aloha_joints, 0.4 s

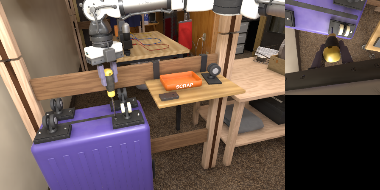R joints 42 101 -100 61 -76 87 52, 878 -135 850, -1 0 -100, -56 -83 1, 31. Torso joints 543. Base. Camera 568 364 1101, 32 -82 -48, -94 -32 -7
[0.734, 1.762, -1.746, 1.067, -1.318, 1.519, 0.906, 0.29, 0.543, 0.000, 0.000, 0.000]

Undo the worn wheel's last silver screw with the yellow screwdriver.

[0.745, 1.733, -1.702, 1.069, -1.367, 1.542, -0.009, 0.22, 0.543, 0.000, 0.000, 0.000]
